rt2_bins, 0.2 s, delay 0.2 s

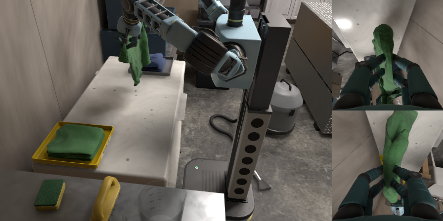R 471 -80 418, 36 47 -81, -93 13 -33, 0, tips 18 -5 132, 19 10 132, -19 9 132, -19 -7 132. L 472 162 370, 31 -48 -82, 95 8 31, 0, tips 19 9 132, 19 -6 132, -19 -12 131, -19 3 131. Base. Camera 193 1132 764, 10 -80 -59, -99 -13 1

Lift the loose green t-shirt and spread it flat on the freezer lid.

0 128 126 125 127 127 130 255 128 128 128 128 128 128 128 128 128 128 128 128 128 128 133 137 124 131 255 128 128 128 128 128 128 128 128 128 128 128 128 128 128 128
